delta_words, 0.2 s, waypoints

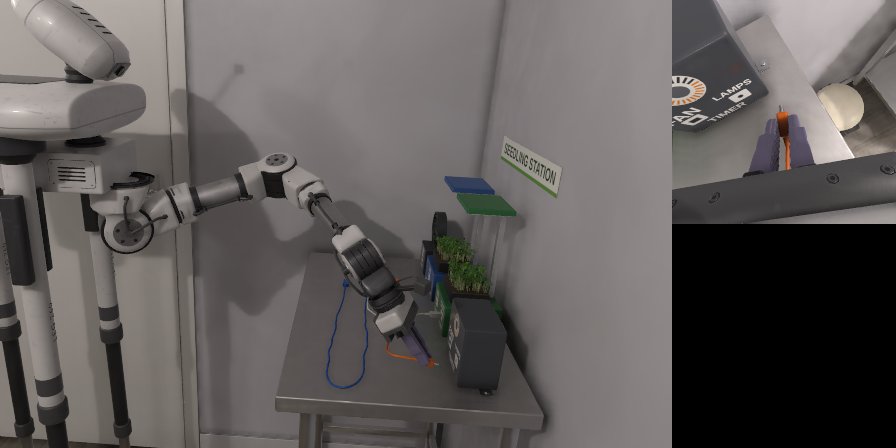R 200 546 859, 57 80 -19, -32 0 -95, 12. Camera 612, 2 32 95, 100 -5 0

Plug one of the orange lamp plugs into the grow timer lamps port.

R left 1 up 2 near 11 ccw 15 close 12
